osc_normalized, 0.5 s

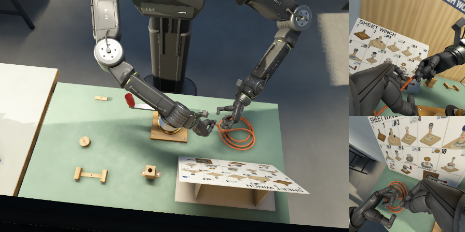R 467 220 973, -66 62 -44, 69 26 -67, 0, tips 12 40 103, 19 36 103, 5 40 104, -8 36 47, -18 35 43. L 445 242 950, 23 -85 -47, -96 -26 0, 26, tips 13 -13 90, 14 -66 91, 6 -37 62, -9 -34 55, -19 -34 49. Camera 840 64 1819, -41 0 -91, -9 100 4

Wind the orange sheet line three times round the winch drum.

[0.006, -0.010, -0.005, -0.012, -0.021, 0.000, 1.00, 0.000, 0.000, 0.000, 0.000, 0.000, 0.000, 0.000, 0.000, 0.000, 0.000, 0.000, 0.000, 0.000, 0.000, 0.000, -0.024, 0.093, 0.048, 0.000, 0.000, 0.000, 0.35, 0.000, 0.000, 0.000, 0.000, 0.000, 0.000, 0.000, 0.000, 0.000, 0.000, 0.000, 0.000, 0.000, 0.000, 0.000]
